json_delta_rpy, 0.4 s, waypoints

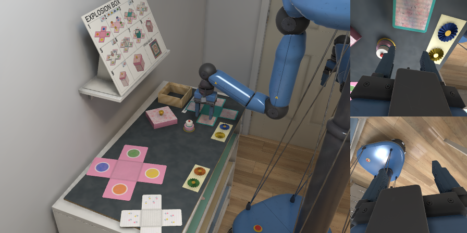R 289 -369 966, 0 0 -100, 0 -100 0, 94. L 329 388 958, 0 1 -100, -75 -66 0, 55. Base. Camera -786 1111 1881, 73 -37 -58, -45 -89 1

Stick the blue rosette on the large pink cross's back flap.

{"right": {"position": {"x": 0.0, "y": -0.1, "z": 0.0}}, "left": {"position": {"x": -30.6, "y": -72.6, "z": -24.4}, "rotation": {"roll": -0.2, "pitch": 0.1, "yaw": 0.0}}}
